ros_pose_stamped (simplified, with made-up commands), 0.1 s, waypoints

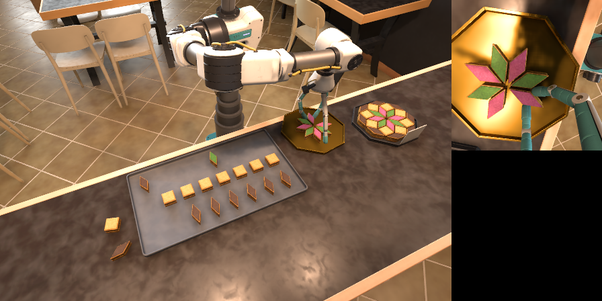R 426 140 30, 0 0 -100, -94 33 0, 101, tips 0 -138 177, 15 8 201, -15 8 201. Base. Camera 950 -452 721, -59 26 -77, 44 90 -4
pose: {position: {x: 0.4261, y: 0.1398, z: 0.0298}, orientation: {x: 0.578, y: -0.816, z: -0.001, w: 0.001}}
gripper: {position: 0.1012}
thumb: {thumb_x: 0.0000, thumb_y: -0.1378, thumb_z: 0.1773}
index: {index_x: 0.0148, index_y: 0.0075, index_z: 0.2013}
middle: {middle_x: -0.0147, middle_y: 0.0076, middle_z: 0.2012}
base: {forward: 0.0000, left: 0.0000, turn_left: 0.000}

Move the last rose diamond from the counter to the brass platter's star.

pose: {position: {x: 0.4262, y: 0.1386, z: 0.0247}, orientation: {x: 0.574, y: -0.819, z: 0.000, w: -0.001}}
gripper: {position: 0.0865}
thumb: {thumb_x: 0.0000, thumb_y: -0.1370, thumb_z: 0.1777}
index: {index_x: 0.0118, index_y: 0.0070, index_z: 0.2005}
middle: {middle_x: -0.0117, middle_y: 0.0070, middle_z: 0.2004}
base: {forward: -0.0001, left: -0.0007, turn_left: 0.000}
